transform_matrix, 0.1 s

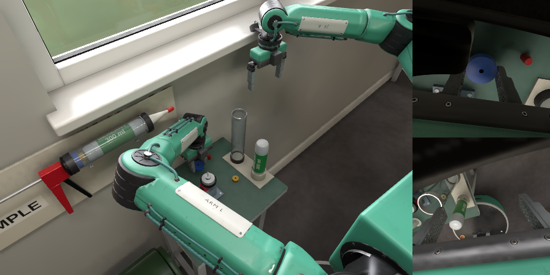R 648 -127 319, 0 0 -100, 0 -100 0, 110. L 675 144 39, 1 0 -100, 12 -99 1, 44. Base. Camera 98 443 844, 60 -36 -71, -55 -83 -5
right matrix: 1.000 0.000 -0.003 0.648 0.000 -1.000 -0.001 -0.127 -0.003 0.001 -1.000 0.319; gripper: 0.110
left matrix: 0.993 0.117 0.006 0.675 0.117 -0.993 -0.005 0.144 0.005 0.006 -1.000 0.039; gripper: 0.044
base: 0.000 0.000 0.000

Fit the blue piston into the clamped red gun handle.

right matrix: 1.000 0.000 -0.001 0.648 0.000 -1.000 -0.001 -0.127 -0.001 0.001 -1.000 0.319
left matrix: 0.993 0.118 0.003 0.650 0.118 -0.993 -0.004 0.150 0.003 0.005 -1.000 0.081; gripper: 0.036
